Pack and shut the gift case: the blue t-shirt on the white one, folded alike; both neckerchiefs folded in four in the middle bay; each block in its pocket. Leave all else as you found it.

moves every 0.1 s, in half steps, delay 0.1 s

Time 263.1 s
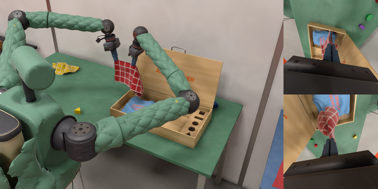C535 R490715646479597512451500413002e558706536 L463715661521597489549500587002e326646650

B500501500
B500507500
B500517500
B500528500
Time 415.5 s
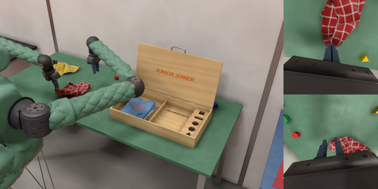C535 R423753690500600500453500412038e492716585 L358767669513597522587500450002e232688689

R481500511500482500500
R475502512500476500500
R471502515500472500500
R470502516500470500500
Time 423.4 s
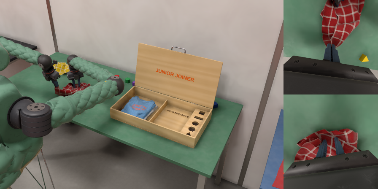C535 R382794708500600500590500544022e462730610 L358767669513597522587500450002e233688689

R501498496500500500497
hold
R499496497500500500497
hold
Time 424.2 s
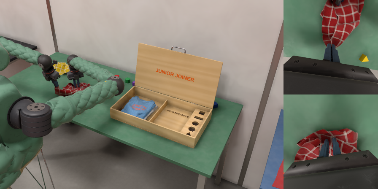C535 R382794708500600499590500544010e462730610 L358767669513597522587500450002e233688689

R499496497500500500497
hold
R499496497501500498497
hold
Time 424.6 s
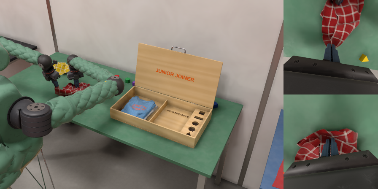C535 R382794708500600500590500544001e462730610 L358767669513597522587500450002e233688689

hold
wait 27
R502492497
R502484497502502501500
R502472497
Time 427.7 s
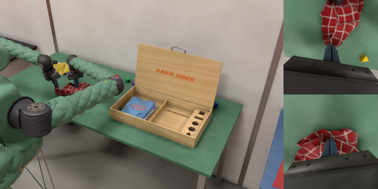C535 R382793708500600500590500543001e463730610 L358767669513597522587500450002e233688689

R502466497500504500500
R504462498
R502464497499502502500
R502472497
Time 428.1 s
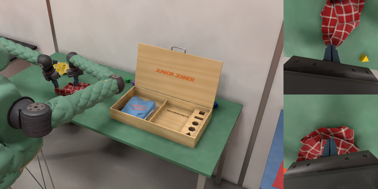C535 R382787708500600500591500542001e464727610 L358767669513597522587500450002e233688689

R502482497500502500500
hold
hold
hold
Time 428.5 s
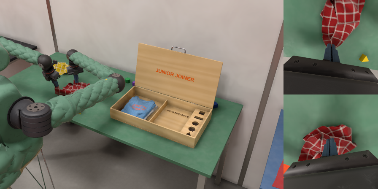C535 R383784707500600500591500541001e464726610 L358767669513597522587500450002e233688689

R499496497
R501492498500502500500 L502494497500496500500
R503484499500506500500e494490506 L502490497497492501500
R506472499500510500500e493488507 L502486497497486501500
R509462501500512500500e494490506 L504480498494478501500
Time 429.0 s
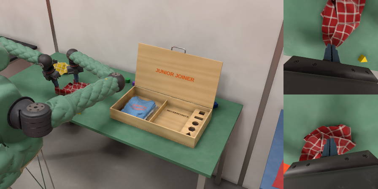C535 R383781708500600500593500537001e464723610 L358766669511597521589499455002e233687689

R512458501500516500500e498486503 L507476497493474503500
R516450501500518500500e497484505 L508472498492470502500
R521446502500520500500e498486503 L511468498492470502500
R521446502500520500500e498484503 L513464494492470502500
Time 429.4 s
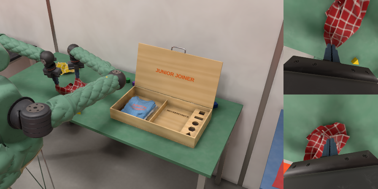C535 R387770709500600499597500522001e466719610 L360760669506598517597498478002e237684690

R521446502500518500500e498480503 L516464494493470503500
R523444501500518500500 L518464495493470503500
R525444502500518500500 L518462495492470502500
R526448500500518500500 L518464495493472500500
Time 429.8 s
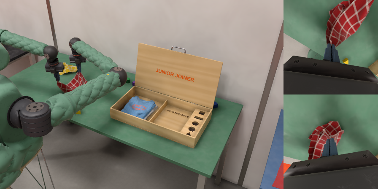C535 R391761710500600499599500511001e467714609 L363754668501599513600499497002e242680691

R526446500501518498500 L518462495494472501500
R523450501501518498500 L518462495494472501500
R522454500500516500500 L519464493496470499500
R520458499500514500500 L518468495496468499500e521486502
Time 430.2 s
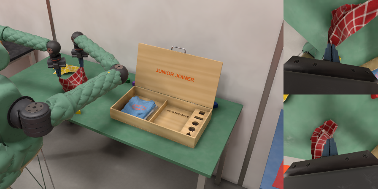C535 R397749710500600499600500497001e469709608 L367745668499600508598499522002e246676691

R520462499500512500500e499484502 L518470495498468499500
R520460499500514500500e499482502 L519470493498468499500e514492504
R523458498502514501500e500484500 L522468493498468499500e527490503
R524460499500514500500 L523468491498468499500e529490503
